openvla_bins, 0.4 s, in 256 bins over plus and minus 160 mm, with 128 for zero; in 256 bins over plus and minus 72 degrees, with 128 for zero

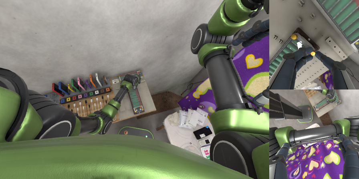R 244 -49 232, 0 41 91, 17 -90 40, 126, tips 0 -75 146, 12 74 147, -12 74 147. L 11 -29 1011, 0 41 91, 56 -76 34, 5, tips 0 11 146, 12 -12 147, -12 -10 147. Base. Head 10 66. Camera 1814, 0 -41 -91

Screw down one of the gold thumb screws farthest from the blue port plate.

128 128 128 128 128 128 255 128 128 128 128 128 128 128 128 128 130 128 127 129 139 152 0 128 124 126 128 130 127 128 130 126 128 128 128 128 128
